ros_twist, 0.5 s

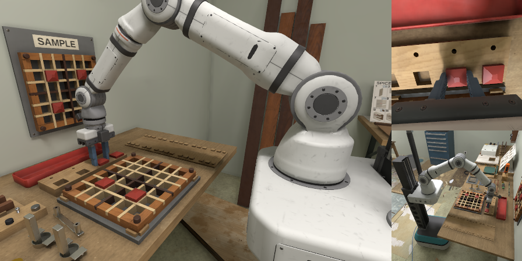R 696 -24 34, 0 0 -100, -14 -99 0, 37. Base. Camera 163 481 361, 31 -90 -31, -94 -33 1

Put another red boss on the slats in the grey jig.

twist: {linear: {x: -0.075, y: -0.001, z: 0.081}, angular: {x: 0.00, y: 0.00, z: 0.00}}
gripper: {position: 0.000}
cmd_vel: {linear: {x: 0.000, y: 0.000}, angular: {z: 0.000}}
